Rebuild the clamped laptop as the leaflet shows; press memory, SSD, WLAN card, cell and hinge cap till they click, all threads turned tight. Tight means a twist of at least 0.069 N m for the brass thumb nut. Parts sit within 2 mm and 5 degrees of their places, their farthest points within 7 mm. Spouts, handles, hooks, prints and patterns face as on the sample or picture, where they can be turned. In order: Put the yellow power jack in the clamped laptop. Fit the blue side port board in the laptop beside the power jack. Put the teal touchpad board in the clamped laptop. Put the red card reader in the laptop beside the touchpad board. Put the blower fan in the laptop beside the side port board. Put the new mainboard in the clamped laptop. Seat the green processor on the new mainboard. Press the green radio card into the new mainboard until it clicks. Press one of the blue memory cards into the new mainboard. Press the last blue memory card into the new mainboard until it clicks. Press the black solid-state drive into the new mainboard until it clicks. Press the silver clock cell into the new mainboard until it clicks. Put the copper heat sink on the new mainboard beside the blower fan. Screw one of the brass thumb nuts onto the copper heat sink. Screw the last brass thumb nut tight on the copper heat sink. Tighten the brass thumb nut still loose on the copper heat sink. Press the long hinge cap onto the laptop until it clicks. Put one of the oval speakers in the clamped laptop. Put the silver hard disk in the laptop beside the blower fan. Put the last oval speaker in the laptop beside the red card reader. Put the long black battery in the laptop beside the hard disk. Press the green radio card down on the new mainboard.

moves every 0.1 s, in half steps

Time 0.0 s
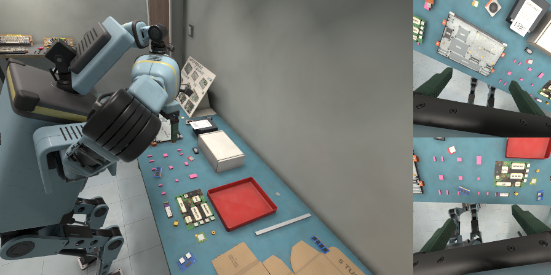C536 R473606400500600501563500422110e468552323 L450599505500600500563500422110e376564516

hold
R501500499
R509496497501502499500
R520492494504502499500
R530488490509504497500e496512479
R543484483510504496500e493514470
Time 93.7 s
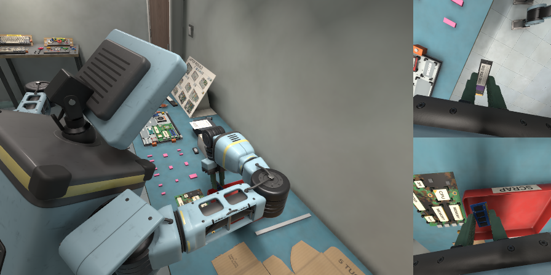C536 R524663393519594473583500556027e547603339 L413666454501600500421501439019e335606452

R385502563501494501500e444484592 L473504535
R385506560501494501500e439502589 L486502517500498500500
R385506560503494503500e432510587
R385506560501494501500e425508580
R386506559501494501500e417506576 L501500499
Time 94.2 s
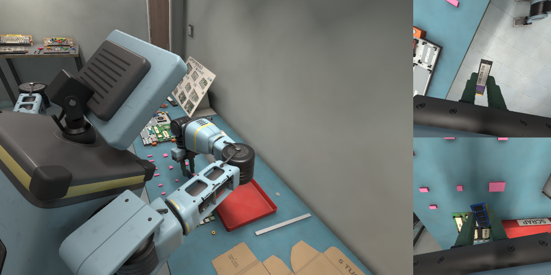C536 R493664409519595474580500560027e529603363 L409666458501600500422501437019e332606450

R396506554501494501500
R412510545501496501500
R439502532
R463502520503498500500
R484502510
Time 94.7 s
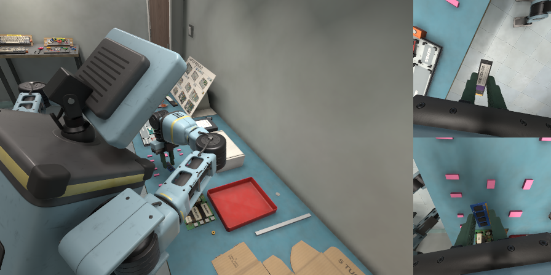C536 R472666420519595476578500563027e512605375 L409666458501600501422501437019e332606450

hold
hold
hold
B500501500
B502503499
B503507497
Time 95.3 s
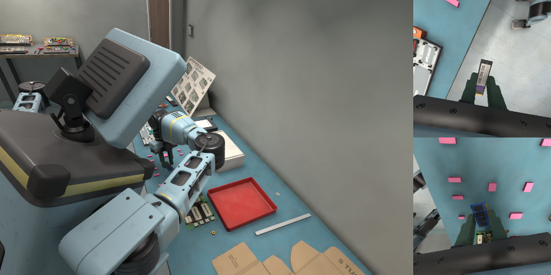C536 R471666421519595477578499563027e511605376 L409666459501600501422501437019e332606451

B505511495
R499500501 B507514494
B509517493
B510521492
B511524491
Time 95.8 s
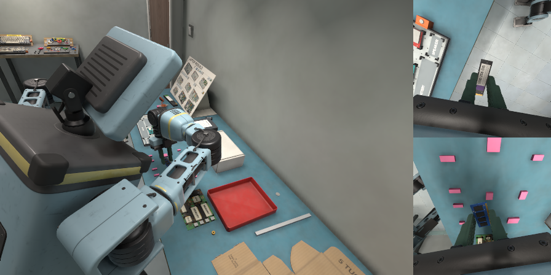C536 R469666427519595476579500561027e508605381 L408666467501600501421501439019e331606461

B512526490
B514529488
B516532487
B516533486
B517535486
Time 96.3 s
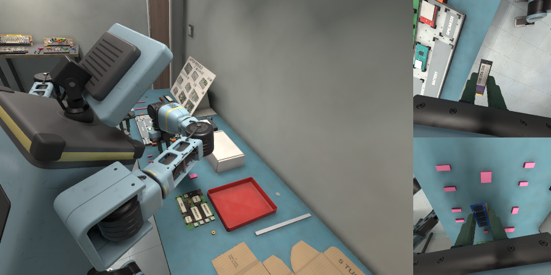C536 R466666440518595475582499557027e503605393 L407666483501600500418501443019e329606480

B518536486
B519538485
B519539484
B519539484
L500500500 B519539484
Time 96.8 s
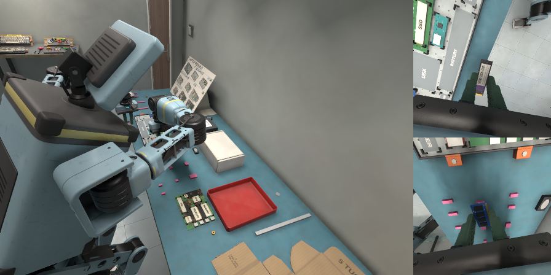C536 R462666457516595474585499553027e496605407 L405666503501600500415501448019e327606504

B519539484
B519538484
B518538485
B517537486
B517535486
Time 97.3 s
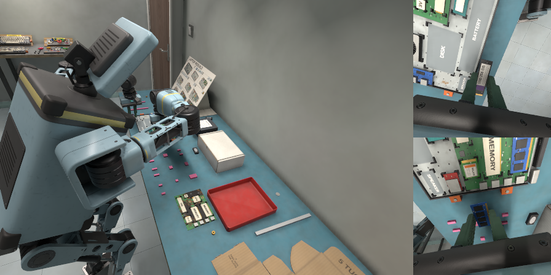C536 R459666474515595473588500548027e490605423 L405666523501600500412501453019e327606529

B517533486
B515530487
B514529489
B512526490
B511523491
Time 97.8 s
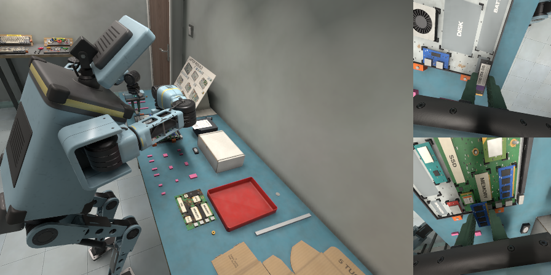C536 R458666488514595473590499543027e486605435 L406666539501600500410501457019e329606549

B510520491
B508517493
B506514495
B505510496
B503507497
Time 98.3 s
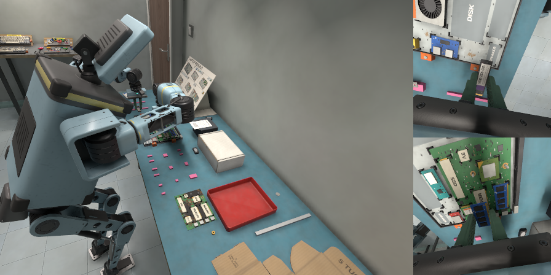C536 R457666495513595472591499541027e485605442 L407666548501600500409501459019e330606559

hold
hold
hold
hold
hold
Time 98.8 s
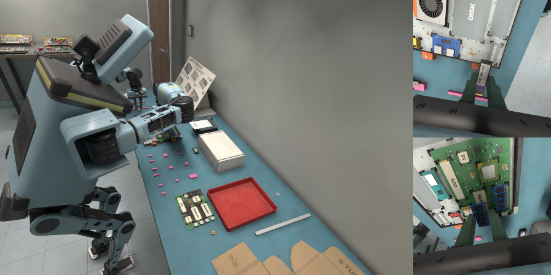C536 R457666496513595473591499541027e484605442 L407666548501600500409501459019e330606560

hold
hold
R500508500
R500516503
R500520503
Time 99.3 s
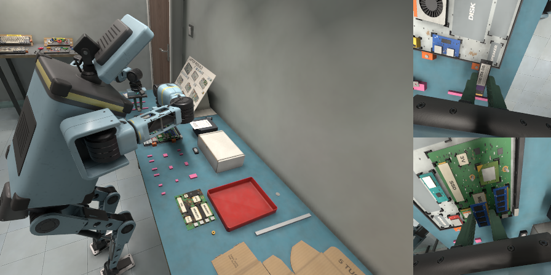C536 R457668496513595472591499541027e484606442 L407666548501600500409501459019e330606560

R500518503
R499512501
hold
hold
hold
R500506500499500501500
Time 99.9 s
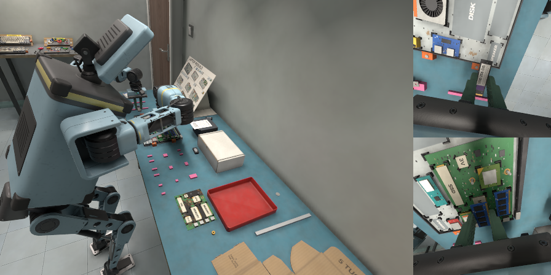C536 R457670496513595472591499541027e484607443 L407666548501600500409501459019e330606560

R500514500
R500520503
R500520503
R500516503
R500510500
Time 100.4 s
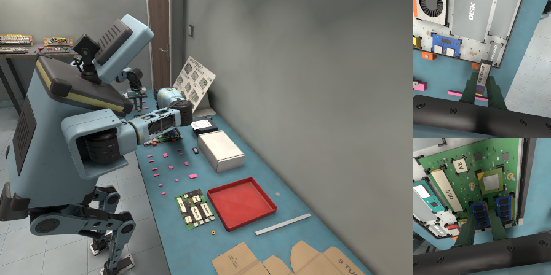C536 R457674497512595472591500541027e483610443 L407666548501600500409501459019e330606560

hold
hold
R501512499
R501520496
R501528496
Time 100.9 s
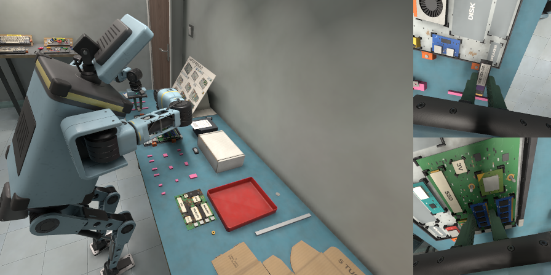C536 R457675497513595472591500541027e483610443 L407666548501600500409501459019e330606560

R501536493
R501538493500500503500
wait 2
R501536493
R500528494
R500518497
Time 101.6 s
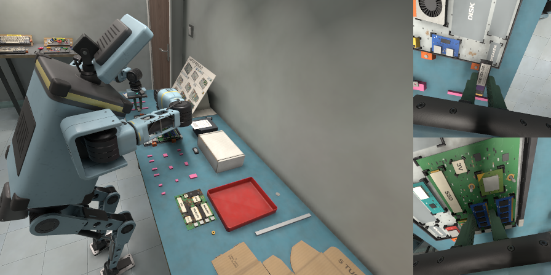C536 R457675497513595472591500541027e483611443 L407666548501600500409501459019e330606560

R500506497
R499498499
R499496499
hold
hold
R499498499
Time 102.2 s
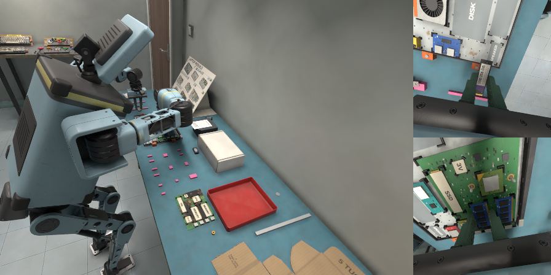C536 R457675497512595472591500541027e483611443 L407666548501600500409501459019e330606560

R499500499499500501510e499492501
R499500499499500501506
hold
hold
R500500500
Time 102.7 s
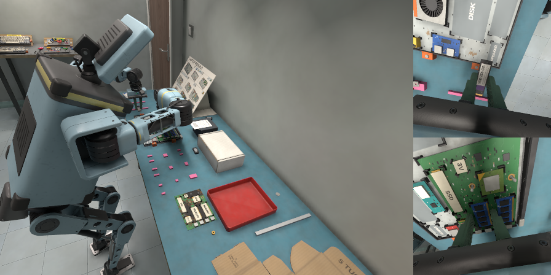C536 R457675497512595471591501541033e483610443 L407666548501600500409501459019e330606560

R500496500
R500488500 L501500499
R504472499501498499500 L509498489
R510458493 L520496475
R528450480500494500500 L537496455
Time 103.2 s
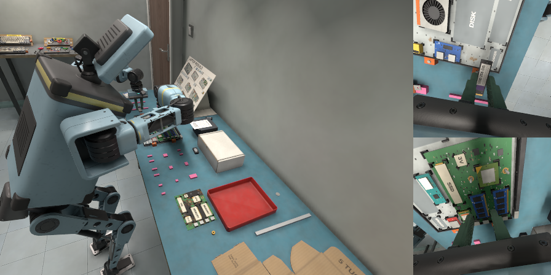C536 R458668496513595472591500542033e484607442 L410666545501600500409501459019e332606561

R550450465500490500500 L553496437
R574458447501484499500 L567496417e599494506
R591466433501478499500e564468417 L578500403e617490499
R604472423501476499500e563470404 L583506399
R608474422500476497500e556476400 L580514402
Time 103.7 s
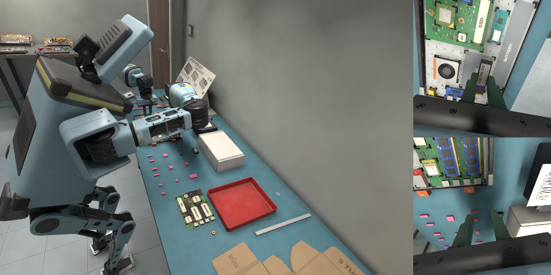C536 R481658479519595476582498558033e499599424 L429666521501600500409501459019e359604561

R607480420500476497500e549484396 L570520411
R608482422500476497500e540484393 L560518427
R609488420499476496500 L541514448
R609490420499476496500 L526508466500500500500
R608496419499474496500 L511504486
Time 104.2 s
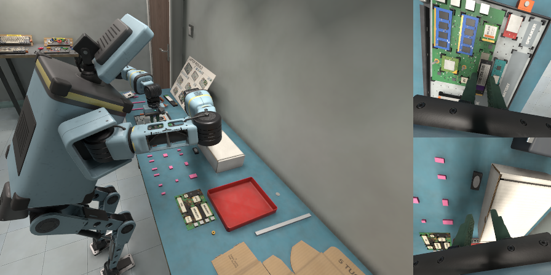C536 R510654458526595481566496575033e509596395 L441670506501600500409501459019e381606555

R609496420499474496500 L504502496
R609498420497476494500e502502405
R611500419497476494500e496498411
R609500420497474494500e493506417
R608502422497474494500e491510425
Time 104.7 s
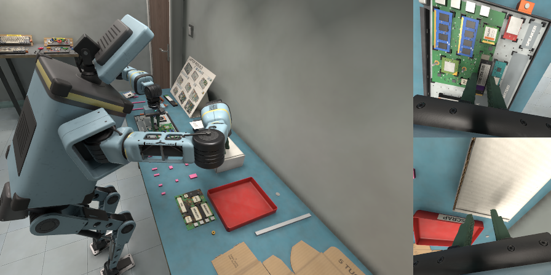C536 R540654436534593486547496588033e510597370 L441670506501600500409501459019e382607555

R608508422497476494500e488510431
R608514422496476493500e488512442
R608522422496476493500e489514452
R608526422496476493500
R608530422496476493500
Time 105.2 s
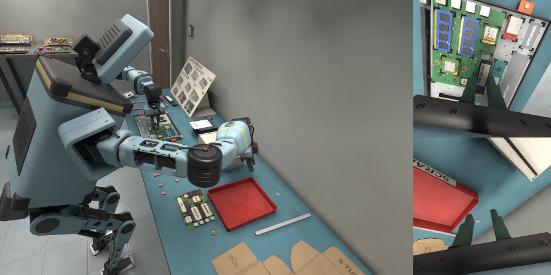C536 R569659415541591491526497596033e507601355 L441670506501600500409501459019e381607555

R604532423494478491500
R595528431494480491500
R581524443496482493500
R558518459497486494500
R537512475499492496500
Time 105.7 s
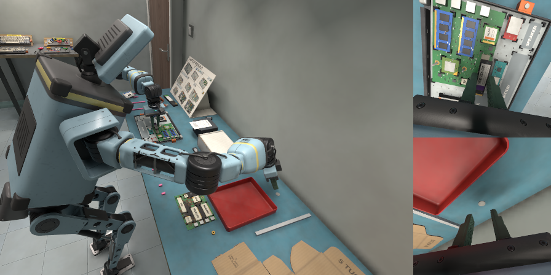C536 R591665399547588494511500599033e506606352 L441670506501600500409501459019e382607555

R517504492
R506500500500498500500
Re500490503
hold
hold
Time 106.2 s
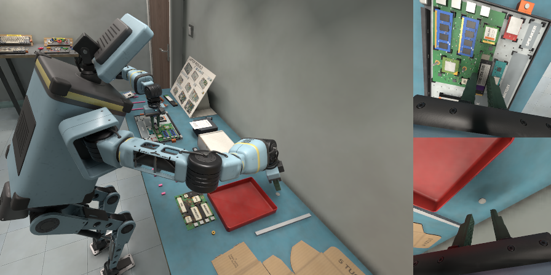C536 R592665399548588495510500600033e506605353 L441670506501600500409501459019e382606555

hold
hold
R508512500 L501506499
R517526500 L503514497
R525546500 L504522496
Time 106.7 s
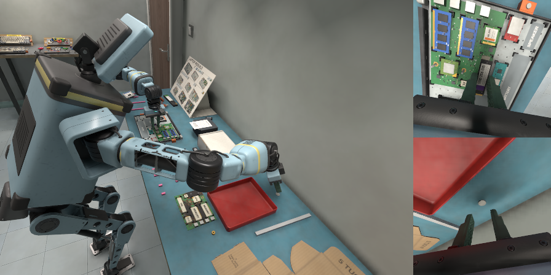C536 R594669399548588495510500600033e507606355 L442672505501600500409501459019e382607555

R528554500 L506524494499500501500
R520550500 L504518496
R511536500501500499500 L503510497
R507520499
R506512500
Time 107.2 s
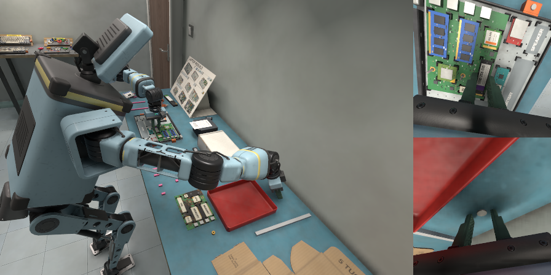C536 R598678399548588495510500600033e509611361 L442675505501600500409501459019e383610554

hold
R504510499500500500467
hold
hold
hold
hold
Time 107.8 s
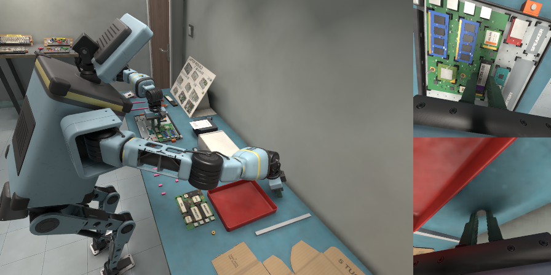C536 R598678399548588495510500600017e509611361 L442675505501600500409501459019e383610554

hold
L500512500
L500522500
L500530500
L500538500
L499540501
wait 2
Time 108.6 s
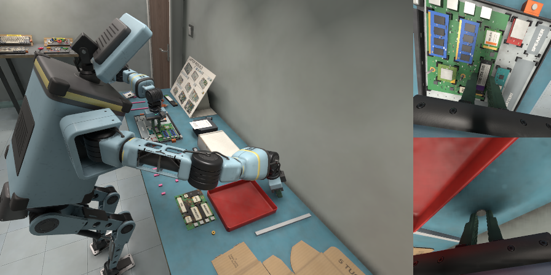C536 R598678399549587495510500600017e509612362 L442675505501600500409501459019e383610554

L499536501
L499528501
L499518501
L499506501
L500498500
L500496500
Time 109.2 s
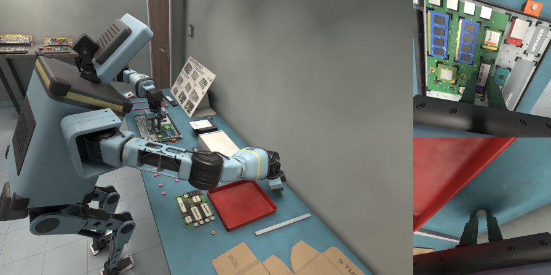C536 R598678399548588495510500600017e509611361 L442675505500600500409500459019e384610554

hold
hold
R501510501
L500498500500500500510
L500500500500500500505
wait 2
L501500501
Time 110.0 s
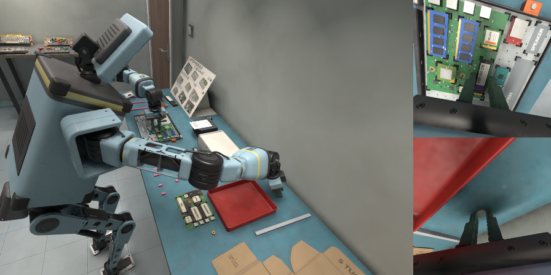C536 R598678399548587495510500600017e509611361 L442675505501600500409501459024e383610554

R501506501 L501496501
R500500503 L501490501
R494484508 L501478501
R484466515500498500500 L500464506
R464448529500494500500 L494456523500496500500
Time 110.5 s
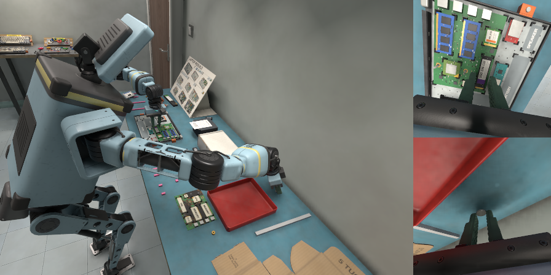C536 R596674401548588496509500600017e508610360 L442669506501600500409500459024e383608555

R447444543500492503500 L493454544500492500500e470470513
R429444562500488503500e493468479 L488460571500490500500e452474519
R415448573500486503500 L485468593500486500500e439482521
R408452580500486503500 L481480612500482500500
R406458581499486504500 L481490620500482500500
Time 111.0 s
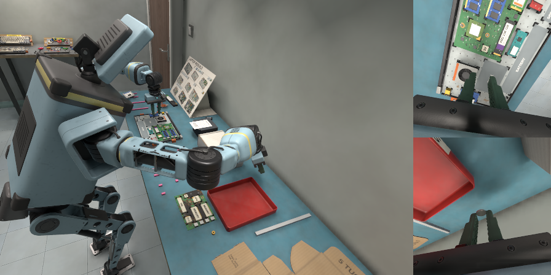C536 R575659419547588501497500600017e507603354 L438660529501600500415500448024e369603559

R405464583499486504500 L482496624501482501500
R403470584500484503500e507484518 L481500623501482501500
R402480586500484503500e507484530 L481506623500482500500
R402488586500484503500e508482540 L479510621500482500500e467500504
R400496587500484503500 L479516621501480501500
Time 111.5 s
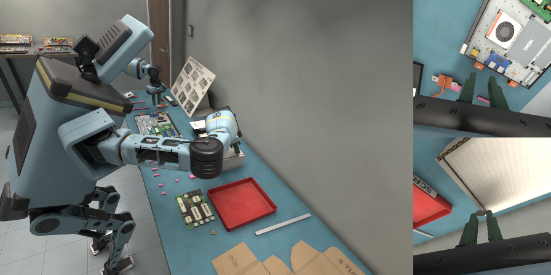C536 R549653441545589508483500599017e508598360 L433661562500600499425500434024e356604562

R399498586501484501500 L482516619503482500500
R399502586500484500500 L484520606503484500500
R402502586500484500500e508490574 L487516586503486500500
R400500587501484501500e504482581 L490512561500490500500
R400498587501484501500 L494510537500494500500
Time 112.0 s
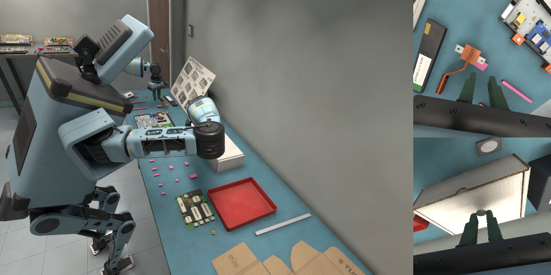C536 R522653464543589515469500595017e510595378 L429665585500600499434499425024e356606562

R399500586500484500500 L498506518
R402500586500484500500
R402502586500484500500
R400504587503484500500e477494599
R400510584501484499500
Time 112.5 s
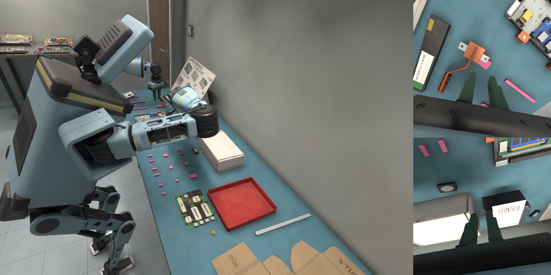C536 R495654487541589521455499589017e507594404 L429666586500600500434500425024e356607562

R402514583501484499500
R403522584501484499500
R403526584501484499500
R403530584501486499500e440516596
R406530581501486499500e434518590
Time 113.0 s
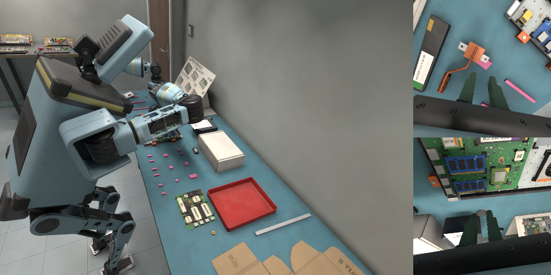C536 R469660510539588527443500582017e494598431 L429666586500600500434500425024e356607562

R416526572501486499500e439518575 Le503496500
R427524560501488499500e444516558
R449514545504492499500e457514542
R469512528501494499500e474510522
R487506513
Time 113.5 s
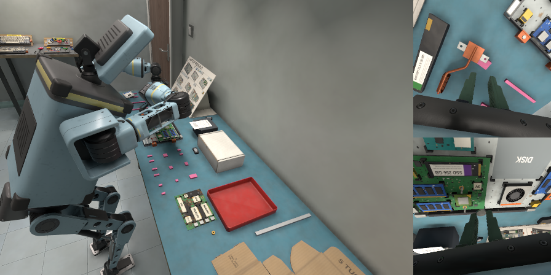C536 R454665522538587531436500577017e480602445 L429666586500600500434500425024e356606562

hold
hold
R500498500
hold
hold
B499501498
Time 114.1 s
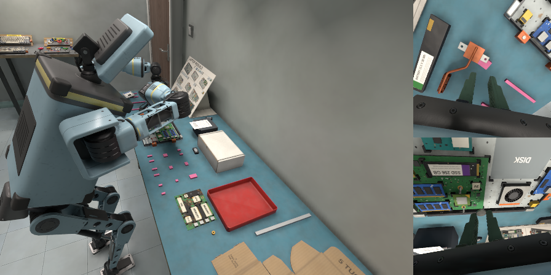C536 R454665522538587531436500577017e480602446 L429666586500600500434500425024e356606562

B497506492
B494514484
B490521477
R497500503500500500500 B487527470
B486531465
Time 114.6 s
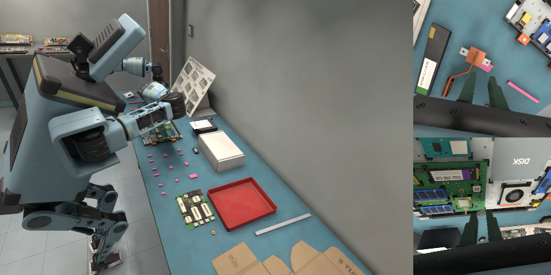C536 R452665521540587529441500581017e473602443 L432666586500600500430500429024e358606566

B485533462
B485534461
B485534462
B486532464
L500500500 B488527469
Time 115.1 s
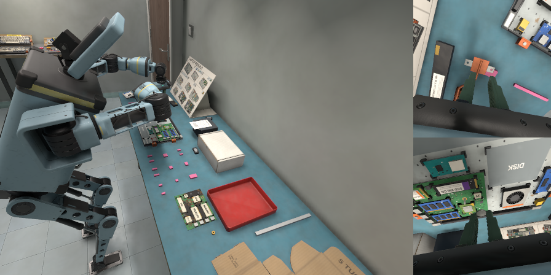C536 R449665518543587523454500589017e459602438 L438666586500600500420500440024e362606577

B490521475
B493515482
B496508490
hold
hold
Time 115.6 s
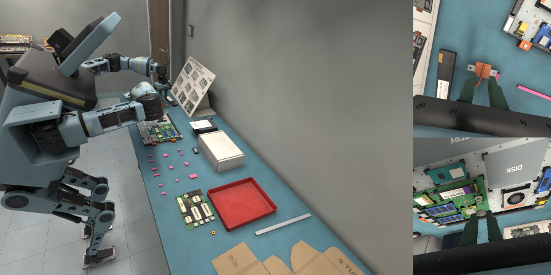C536 R447665517545587520459500591017e453602436 L441666585500600500417500445024e364606581

hold
hold
hold
hold
hold
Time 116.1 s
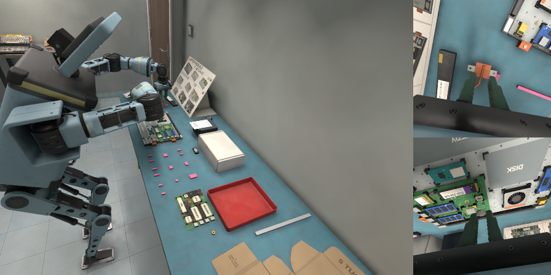C536 R448665517545587520459500591017e453602436 L441666585500600500417500444024e364606580

R500508500 L500514500
R500516500 L499528501
R500520497 L497540503
R500520497 L499542501
L497532500
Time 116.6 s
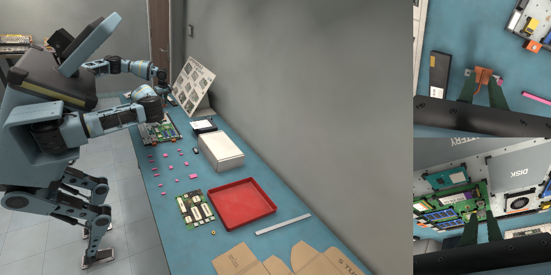C536 R448669517545587520459500591017e453604436 L440674585500600500417500444024e364609580

R500504500 L500518500
hold
L500502500
L500500500500500500475
hold
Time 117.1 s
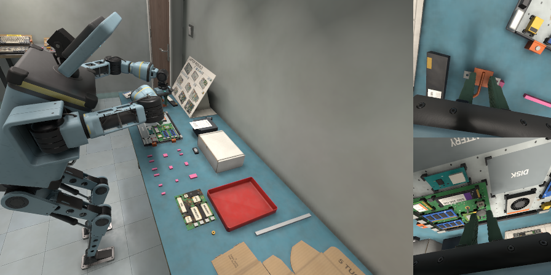C536 R448669517545587520459500591017e453604436 L440676585500600500417500444017e364610580

hold
hold
hold
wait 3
R500506500
R500514500
